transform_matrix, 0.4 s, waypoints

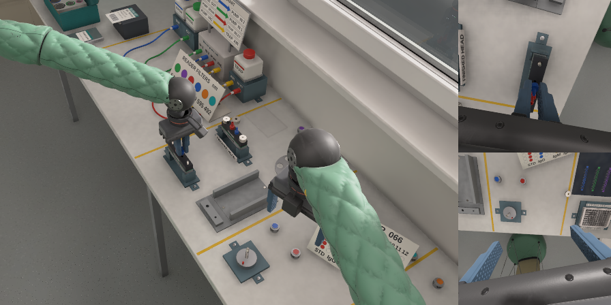R 656 -260 295, 0 0 -100, 0 -100 0, 110. L 763 182 101, 0 0 -100, -96 28 0, 11. Camera 154 -476 1072, 53 42 -74, 66 -75 4
right matrix: 1.000 -0.001 -0.002 0.656 -0.001 -1.000 0.000 -0.260 -0.002 0.000 -1.000 0.295; gripper: 0.110
left matrix: -0.285 -0.959 0.000 0.763 -0.959 0.285 -0.004 0.182 0.004 -0.001 -1.000 0.101; gripper: 0.011

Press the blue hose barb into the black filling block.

right matrix: 1.000 -0.001 -0.003 0.656 -0.001 -1.000 0.000 -0.260 -0.003 0.000 -1.000 0.295
left matrix: -0.286 -0.958 -0.001 0.761 -0.958 0.286 -0.005 0.182 0.005 -0.001 -1.000 0.095; gripper: 0.000
